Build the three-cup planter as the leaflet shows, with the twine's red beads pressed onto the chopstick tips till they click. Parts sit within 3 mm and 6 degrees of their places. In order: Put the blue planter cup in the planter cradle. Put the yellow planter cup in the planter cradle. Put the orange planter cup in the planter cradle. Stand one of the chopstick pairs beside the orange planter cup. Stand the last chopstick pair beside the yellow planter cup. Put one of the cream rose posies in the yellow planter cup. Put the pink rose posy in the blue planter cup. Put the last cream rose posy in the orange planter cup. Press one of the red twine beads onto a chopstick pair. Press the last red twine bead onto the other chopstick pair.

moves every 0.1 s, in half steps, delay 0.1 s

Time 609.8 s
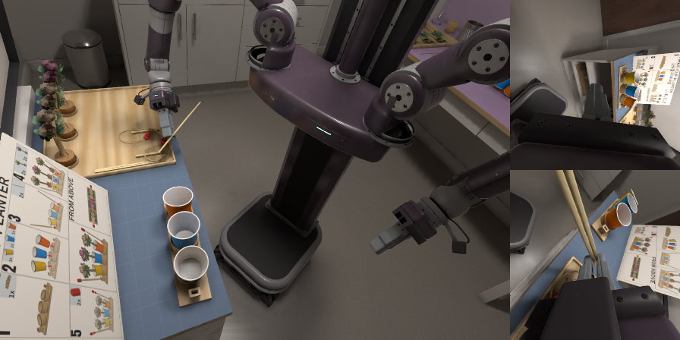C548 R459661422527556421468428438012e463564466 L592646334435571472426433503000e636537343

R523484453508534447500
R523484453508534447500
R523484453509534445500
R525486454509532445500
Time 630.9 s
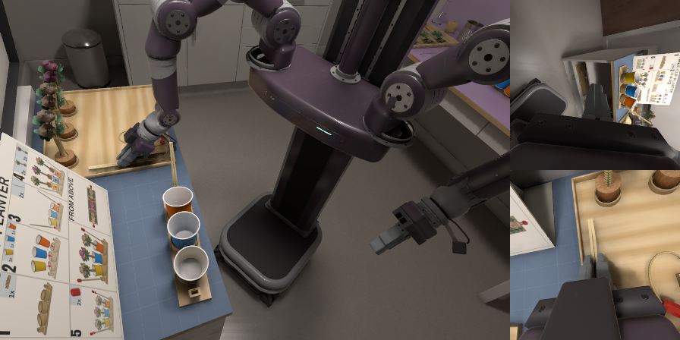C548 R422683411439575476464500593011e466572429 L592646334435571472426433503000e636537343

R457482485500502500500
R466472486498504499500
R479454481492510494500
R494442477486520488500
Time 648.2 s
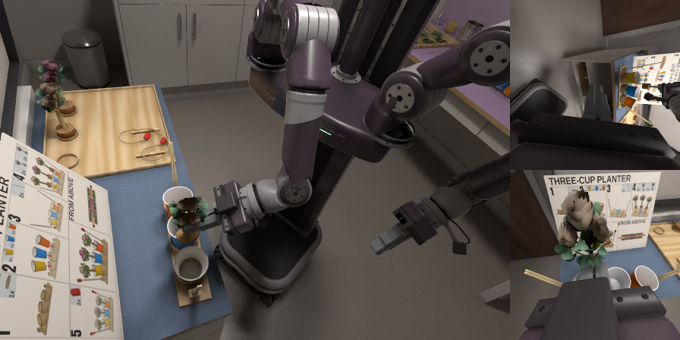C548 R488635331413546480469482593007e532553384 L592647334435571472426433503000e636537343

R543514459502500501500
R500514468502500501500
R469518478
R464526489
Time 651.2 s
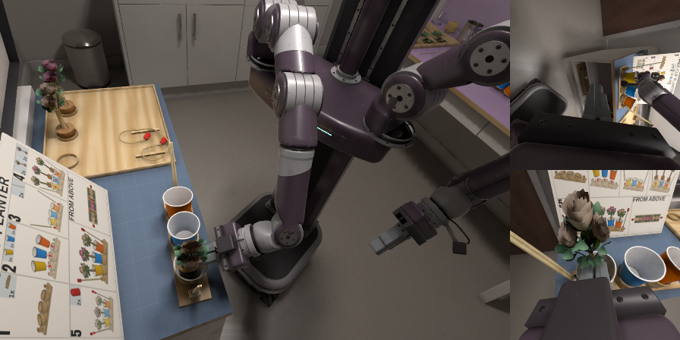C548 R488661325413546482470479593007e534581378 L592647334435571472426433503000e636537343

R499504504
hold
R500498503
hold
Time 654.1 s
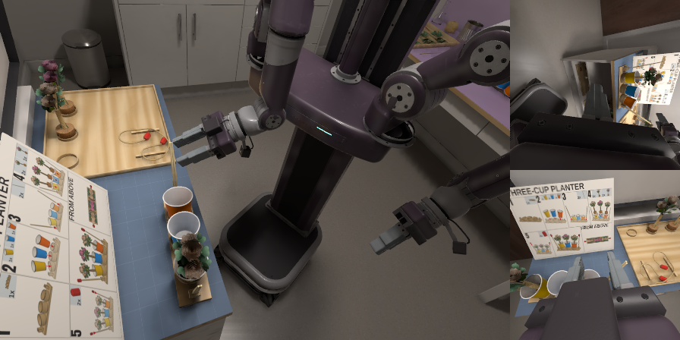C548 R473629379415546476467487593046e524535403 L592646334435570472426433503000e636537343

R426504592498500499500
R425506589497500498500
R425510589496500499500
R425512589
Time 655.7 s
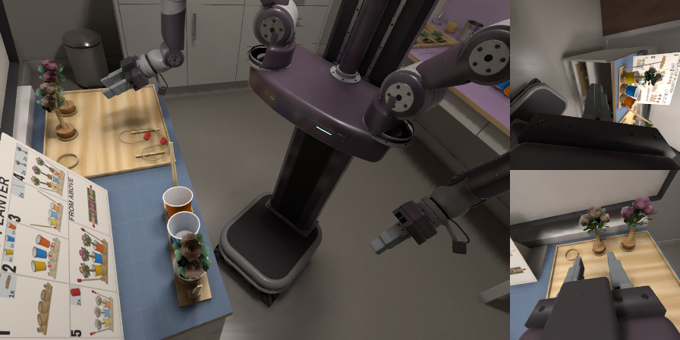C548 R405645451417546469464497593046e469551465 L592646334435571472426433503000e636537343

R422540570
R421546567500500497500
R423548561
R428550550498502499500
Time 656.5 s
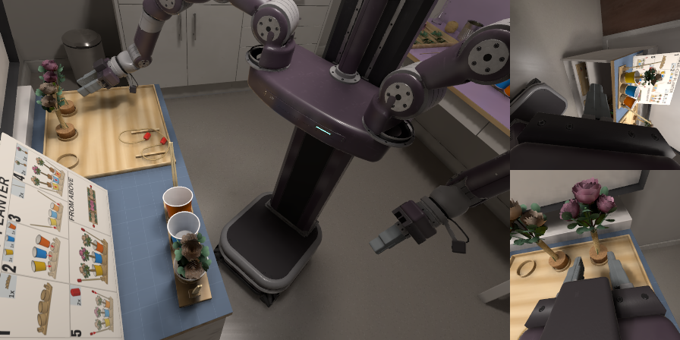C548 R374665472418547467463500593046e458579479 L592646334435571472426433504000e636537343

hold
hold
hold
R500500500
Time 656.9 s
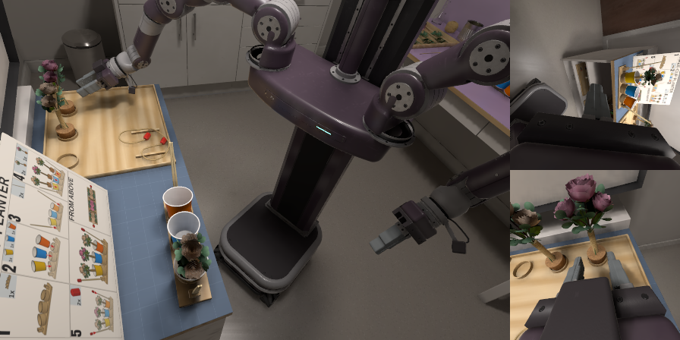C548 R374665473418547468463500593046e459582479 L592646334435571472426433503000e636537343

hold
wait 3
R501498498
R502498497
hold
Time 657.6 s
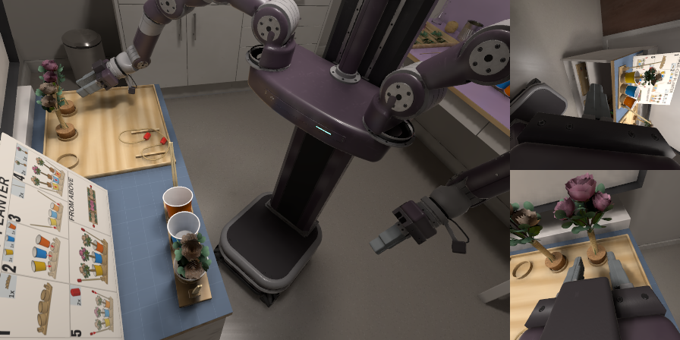C548 R374666473418547468463500593046e459583479 L592646334435571472426433503000e636537343

hold
hold
R492498497
R485500494
R475504487
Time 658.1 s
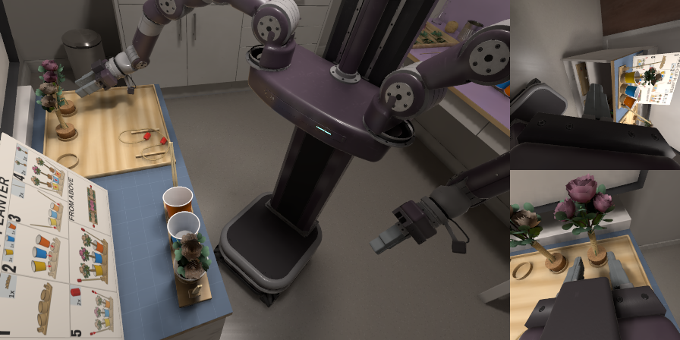C548 R372666472418547468463500593046e458583478 L592646334435571472426433503000e636537343

R463504484
R457504482
R457504482
R464502485
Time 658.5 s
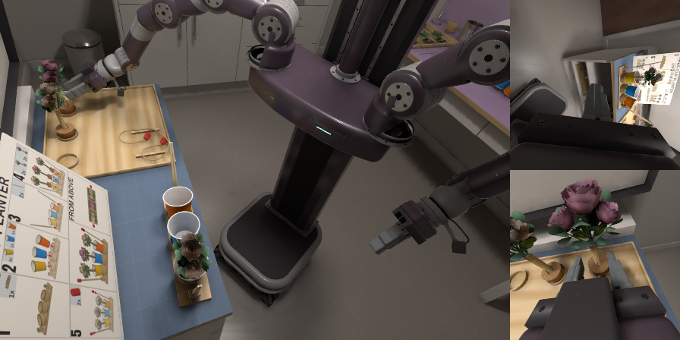C548 R364667468418547467463500593046e456588475 L592646334435571472426433503000e636537343

R472500488500500500500
R483498493
R492498497
hold
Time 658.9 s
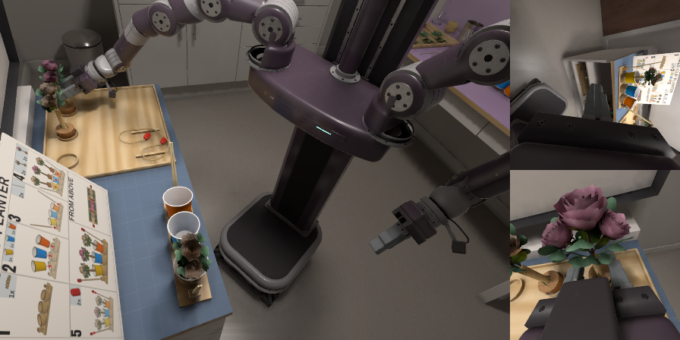C548 R358668466418547467463500593046e454593473 L592646334435571472426433503000e636537343

hold
R502498501500500500462
hold
hold
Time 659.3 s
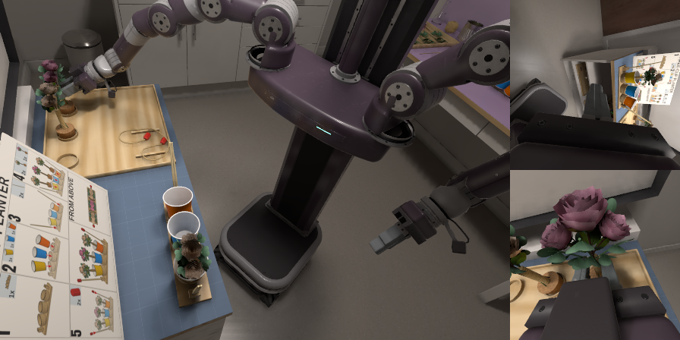C548 R358668466418547467463500593013e454593473 L592646334435571472426433503000e636537343

hold
hold
hold
R500492500502500501490
R502482501
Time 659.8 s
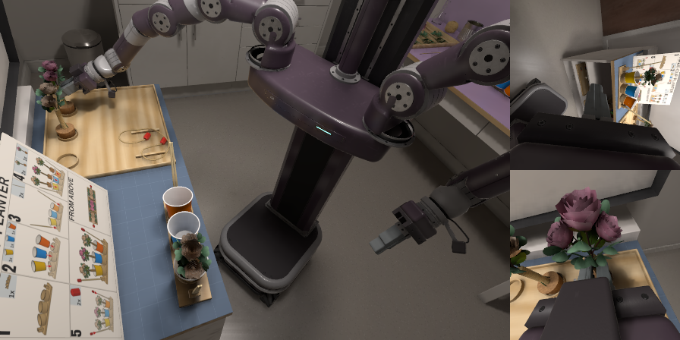C548 R358668466418547467463500593010e454593473 L592646334435571472426433503000e636537343

R510470502
R518462505500500500504
R535460505
R553462501
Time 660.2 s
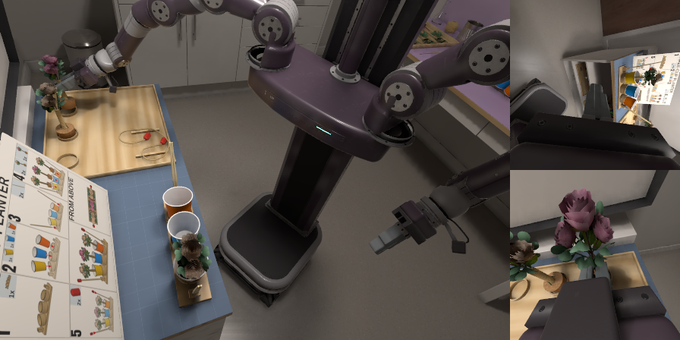C548 R361661467418547468463499593008e454586474 L592646334435571472426433503000e636537343

R567466478
R572472453
R574474432498500499500
R576474419
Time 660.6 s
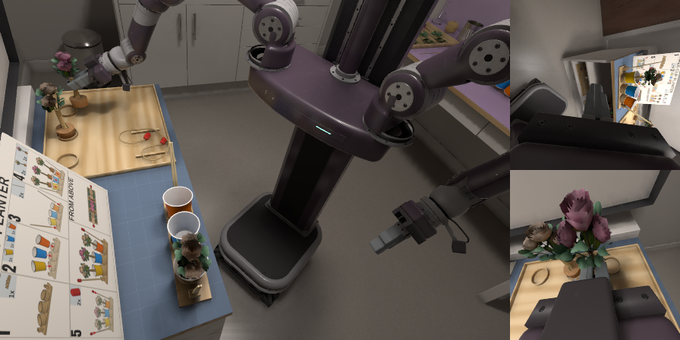C548 R376655461418547468464499593007e458571472 L592646334435571472426433503000e636537343

R577476415
R578476416
R577476417
R578476416499500502500
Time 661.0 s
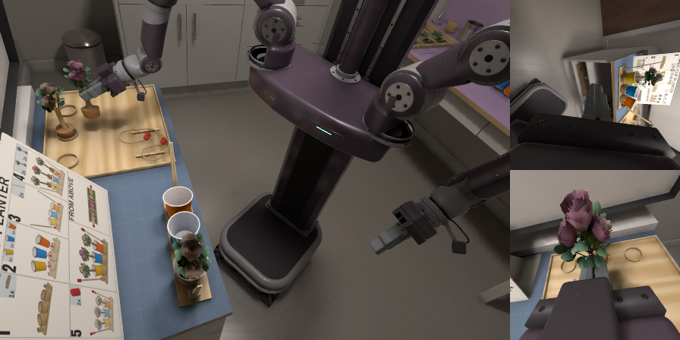C548 R393649443418548469464500593007e464559461 L592646334435571472426433503000e636537343

R580476417
R580474417
R580476417498500499500
R582476418
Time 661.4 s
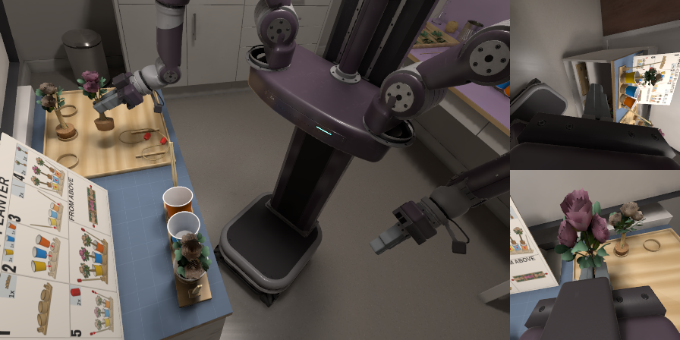C548 R411644425417547469465500594007e472551447 L592646334435571472426433503000e636537343

R585476418499500502500
R583478419499500502500
R583478419
R583480419500500500500
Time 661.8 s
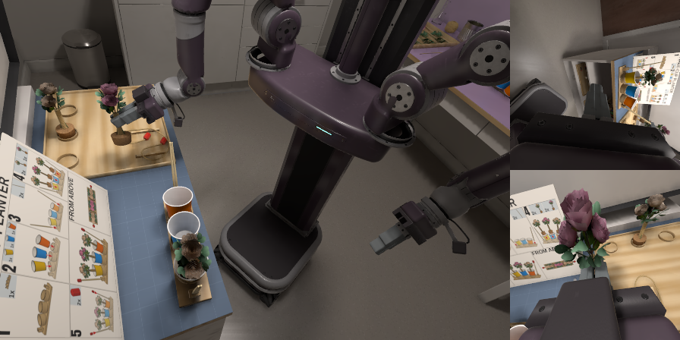C548 R429639407417547470466500594007e482545431 L592646334435571472426433503000e636537343

R583482419
R583482419
R585484420498500499500
R584486422
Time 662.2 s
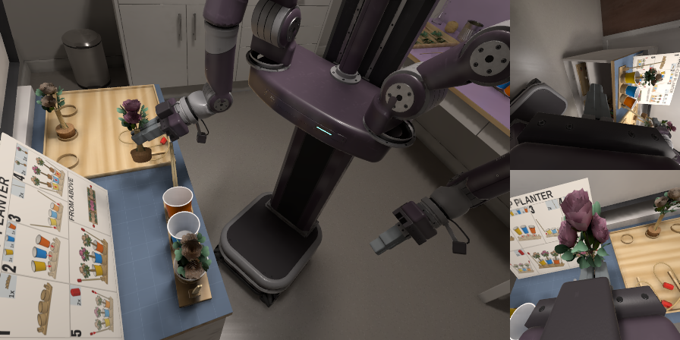C548 R448635390417547471467500594007e498541415 L592647334435571472426433503000e636537343

R586490423500500500500
R586492423500502500500
R586494423
R587500424498500499500
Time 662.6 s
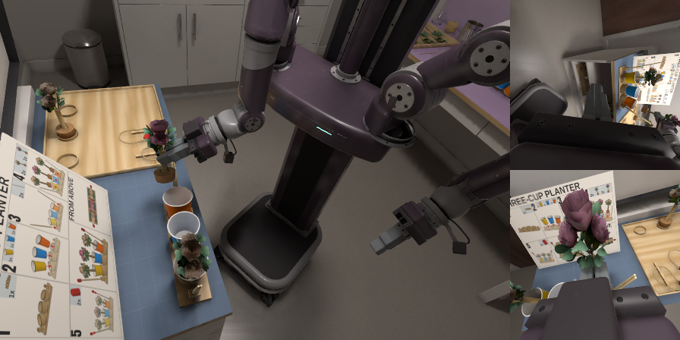C548 R467633373416547472468500595007e516539404 L592647334435571472426433503000e636537343

R586504426
R582506428
R561508433498500499500
R532510444
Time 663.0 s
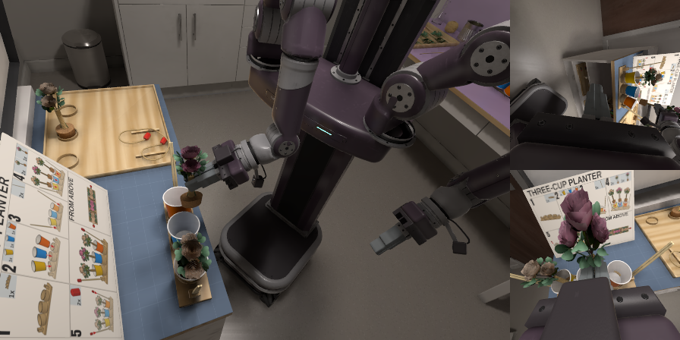C548 R485634357416547472468500595007e530542397 L592647334435571472426433503000e636537343

R495514458
R469518471
R465528483
R474538492
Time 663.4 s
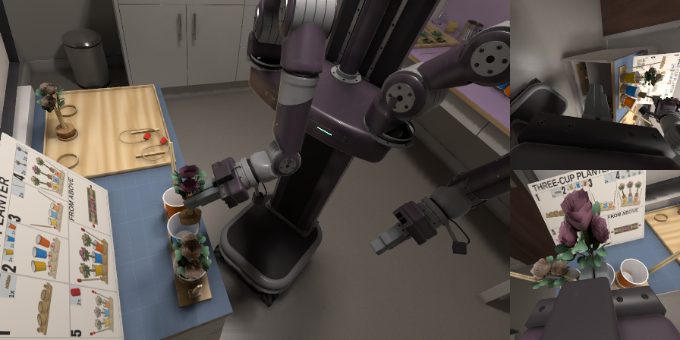C548 R483638348416547472469500595007e530547392 L592646334435571472426433503000e636537343

R487546498
R497548500
R500538503
R500524503
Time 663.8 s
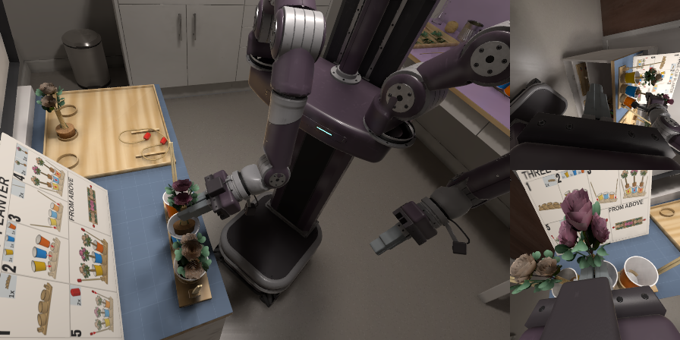C548 R480648347416547472469500595007e528556388 L592647334435571472426433503000e636537343

R500512503
R499502502500500500500
hold
hold
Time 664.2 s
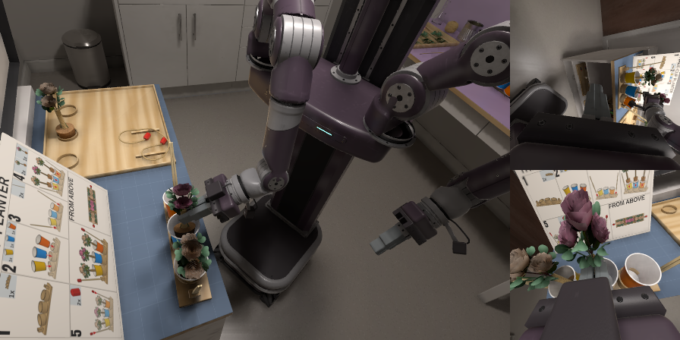C548 R480650347416547472468500595007e528559387 L592647334435571472426433503000e636537343

hold
hold
R499498504
hold
R499498504
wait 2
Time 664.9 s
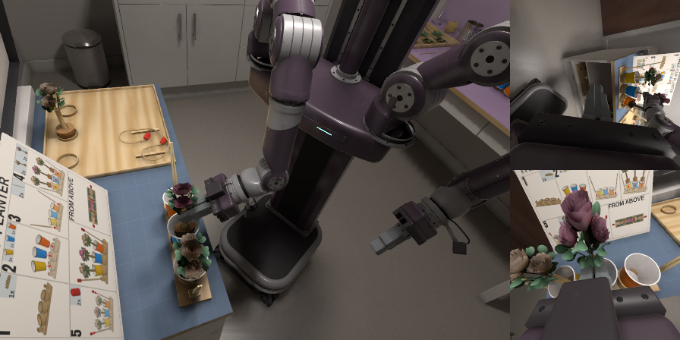C548 R480650347416547472468500595007e528559388 L592647334435571472426433503000e636537343

hold
R498504503
R498510503
R497516505
R497522505
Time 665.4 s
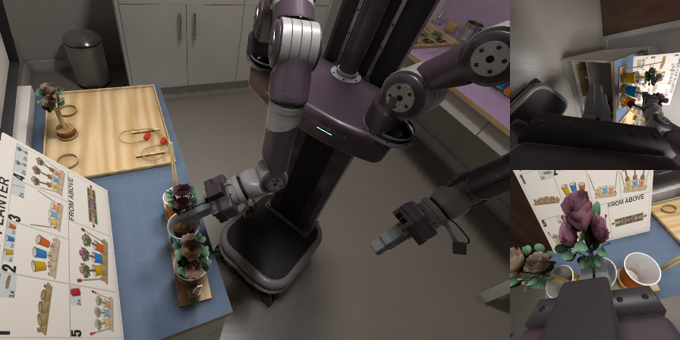C548 R480652348416547472469500595007e528560387 L592647334435571472426433503000e636537343

R498528503
R500528503
R500522503e500524503 Le501500498
R500516503
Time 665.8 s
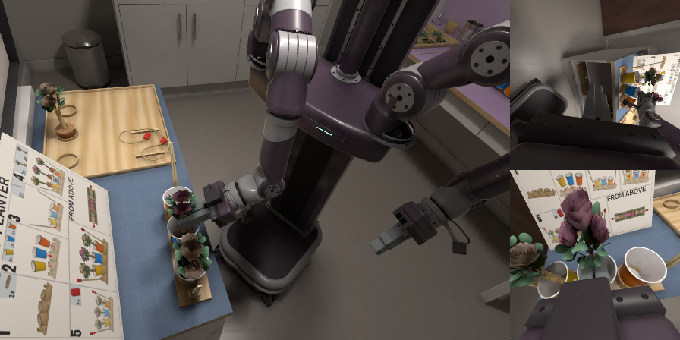C548 R480658348416547472469500595007e528566386 L592647334435571472426433503000e636537343

R500510503
R500504503
hold
R499500502
hold
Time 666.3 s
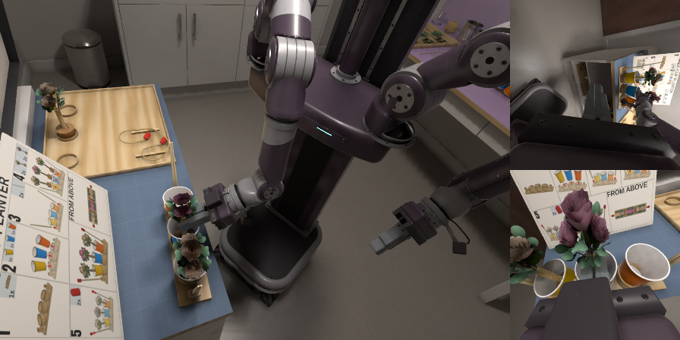C548 R480660348416547472468500595007e528569387 L592647334435571472426433503000e636537343

hold
R500498503500500500519
hold
hold
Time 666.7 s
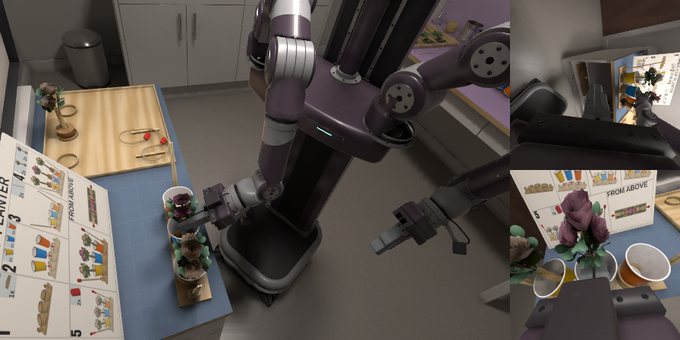C548 R480661348416547472469500595009e528569386 L592647334435571472426433503000e636537343

hold
hold
R505494503
R514490508
R528482512
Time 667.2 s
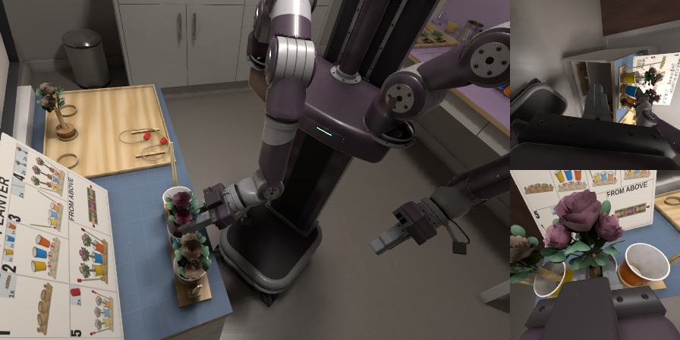C548 R480660348416547472469500595026e528568387 L592647334435571472426433503000e636537343

R542472517
R546458522
R541442529
R525426537
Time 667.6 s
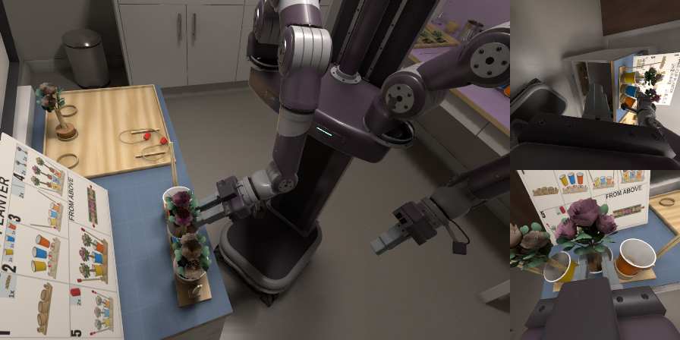C548 R489654351416547472468500595026e534562389 L592647334435571472426433503000e636537343

R506416548500500500509
R482420561
R462430568502500501511
R447444575
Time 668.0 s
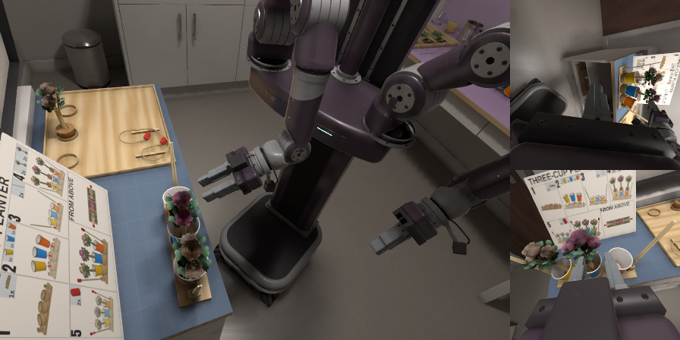C548 R491637361417547471467501594035e535545398 L592647334435570472426433503000e636537343

R437460580
R427474583
R420486586499500502500
R419496585
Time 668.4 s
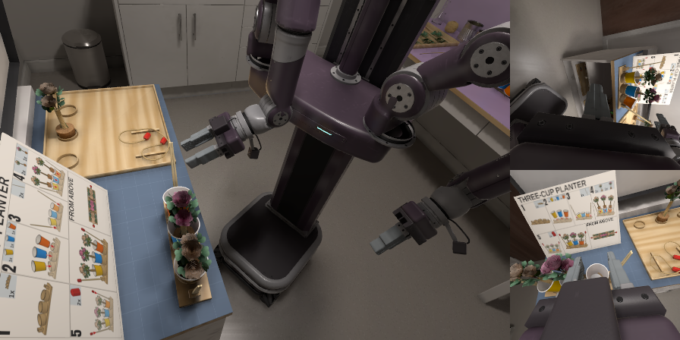C548 R477628378417548471467500594046e526534408 L592646334435570472426433503000e636537343

R418504582
R417510581
R415514580502500501500
R413520579
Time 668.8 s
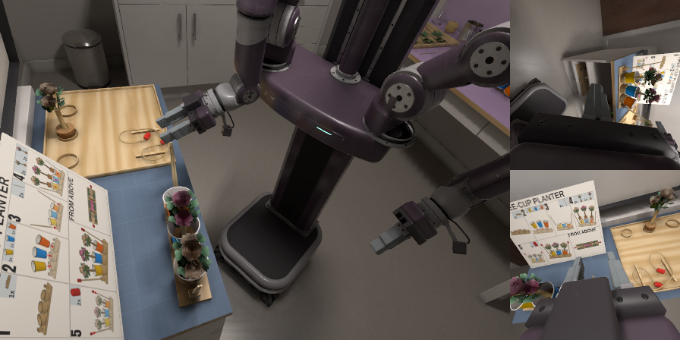C548 R459629395417547470466500594046e509534417 L592646334435570472426433503000e637537343

R414524577499500502500
R414528577
R413530576500500500500
R414532571
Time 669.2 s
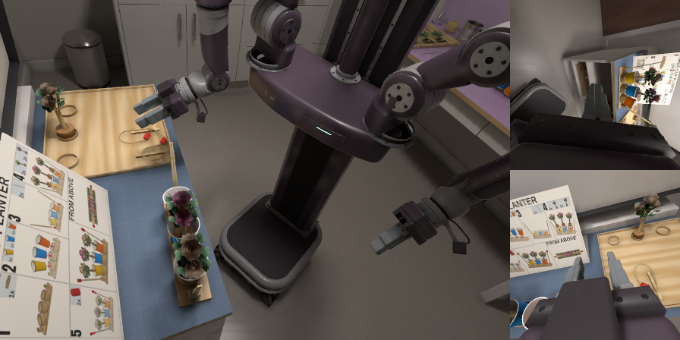C548 R440634411417547469465500594046e490539431 L592646334435571472426433503000e637537343

R413536569500500500500
R414540567
R414542564
R414544560
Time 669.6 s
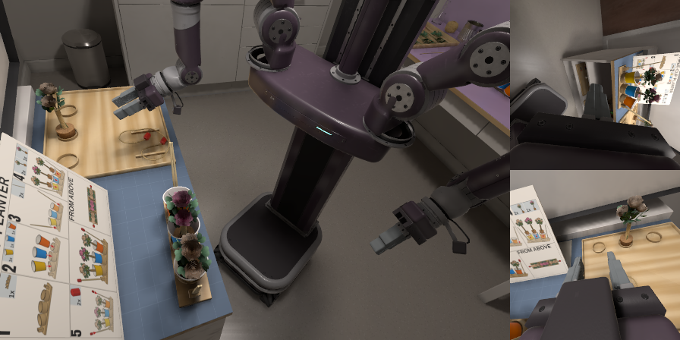C548 R421643426418547468464500593046e477548446 L592646334435571472426433503000e637537343

R415546558500500500500
R414550552
R417552545503500500500
R423554537
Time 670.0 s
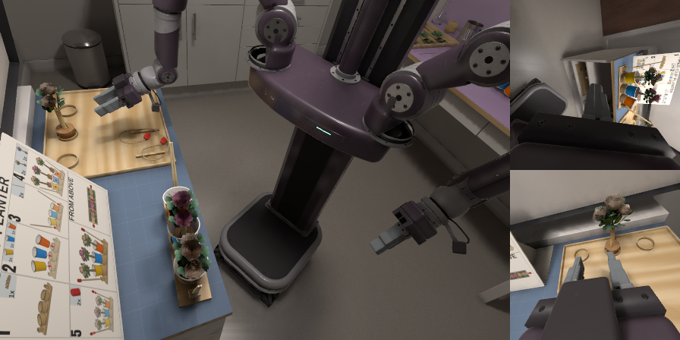C548 R402653437418546467464501593046e467560456 L592646334435571472426433503000e636537343

R432550528501500498500
R452538520
R472524512
R487510505
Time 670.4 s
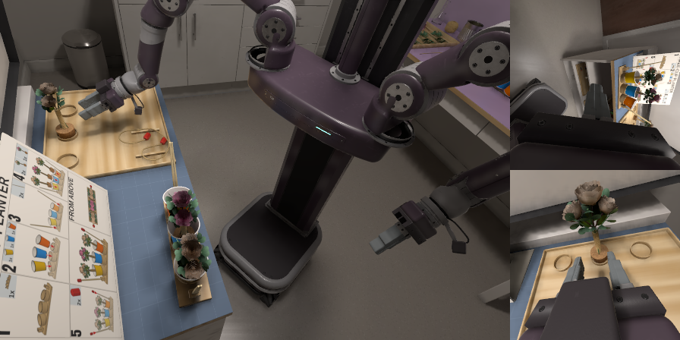C548 R387664443418547467463500593046e461574460 L592646334435571472426433503000e636537343

hold
hold
R502498501
hold
hold
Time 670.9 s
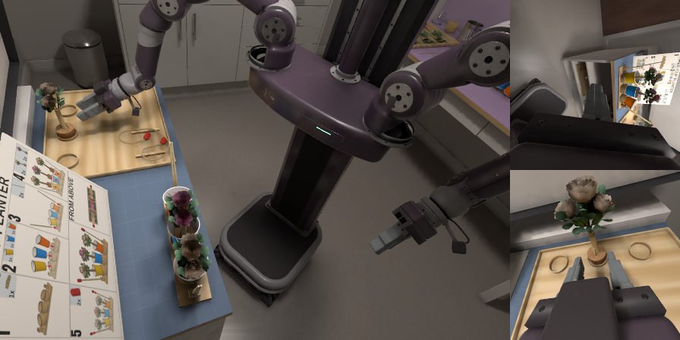C548 R385666444418547468463500593046e460576460 L592646334435571472426433503000e636537343

hold
hold
R501498498
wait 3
R495500497
R487502494
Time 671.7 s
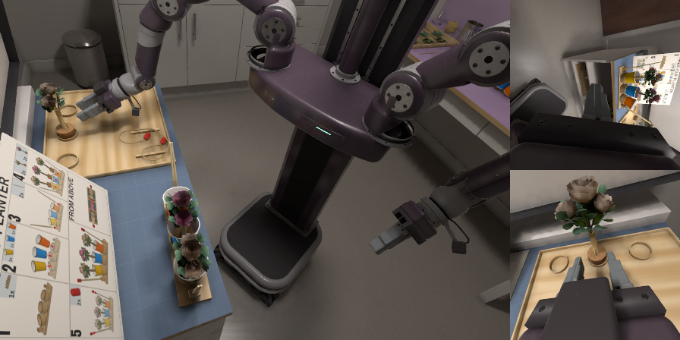C548 R385666443418547468463500593046e460575460 L592646334435571472426433503000e636537343

R475504490
R463504486
R457504485499500502500
R458506483
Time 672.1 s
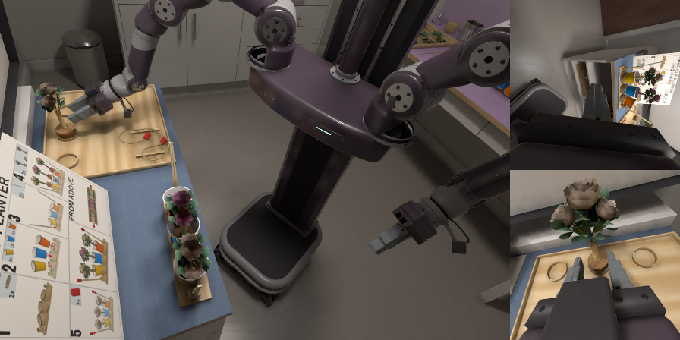C548 R378667441418547467463500593046e458578458 L592646334435571472426433503000e636537343

R464504485
R472500491
R483498496e501512496 Le501500498
R492498497
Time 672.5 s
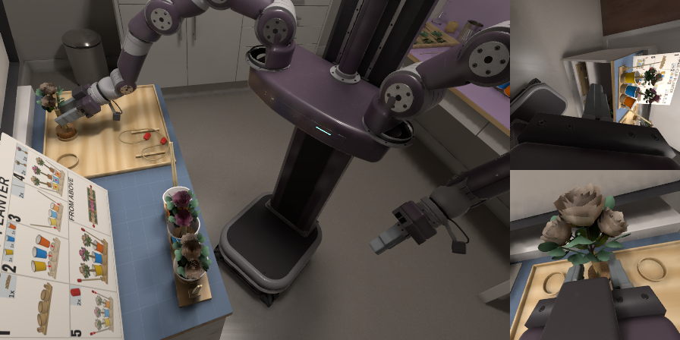C548 R370668438418546467463500593046e456583456 L592646334435571472426433503000e636537343

hold
hold
R502498501500500500462
hold
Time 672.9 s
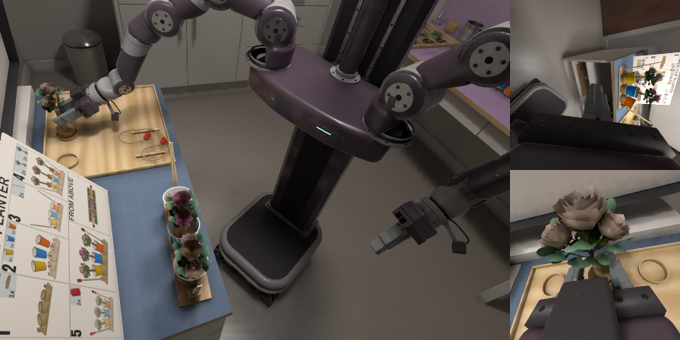C548 R370668437418547467463500593046e456584456 L592646334435571472426433503000e637537342

hold
hold
hold
hold
R500490500500500500490
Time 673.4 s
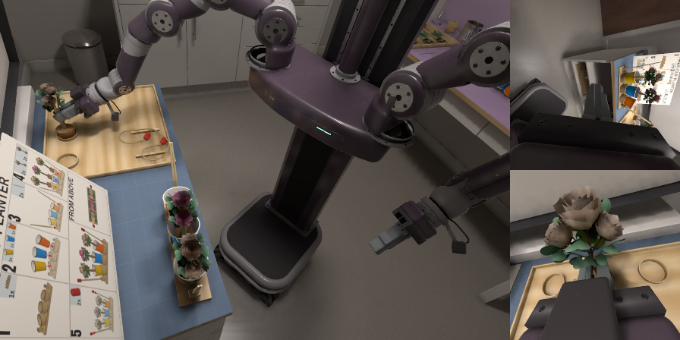C548 R370668437418547467463500593011e456584456 L592646334435571472426433503000e637537342

R502482501
R509472504
R520464507500500500504
R538460505
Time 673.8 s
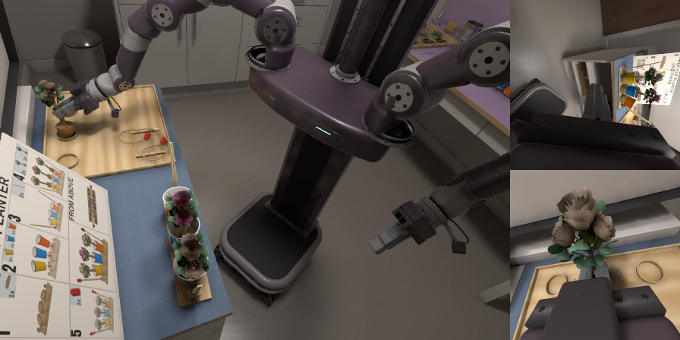C548 R371663438418547467463500593008e457580456 L592646334435571472426433503000e637537342

R556462500
R570464480497500500500
R577468459496500499500
R583470441494500498500
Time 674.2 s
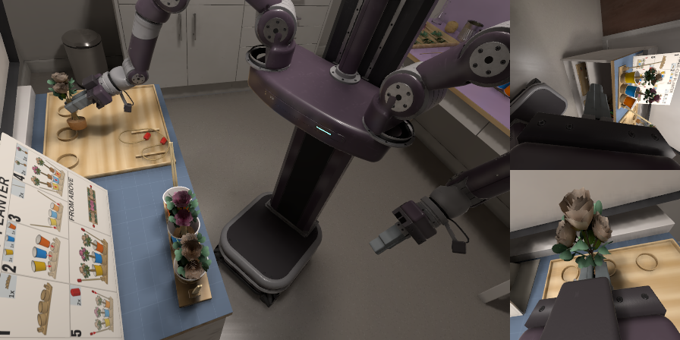C548 R384655435418547468464501593008e461568455 L592646334435571472426433503000e637537342

R586470426494500498500e517474475 Le494498505
R586470423494500498500e535458446
R586468423494502498500e552460443
R587466424494502498500e550460442 Le501500498
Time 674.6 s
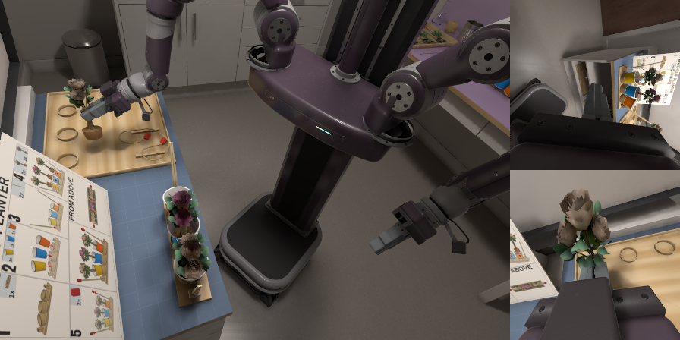C548 R403649420418547466465506593007e469558445 L592646334435571472426433503000e636537343

R587466424494500498500
R588466427494500498500
R588466430494500498500
R587468431494500498500
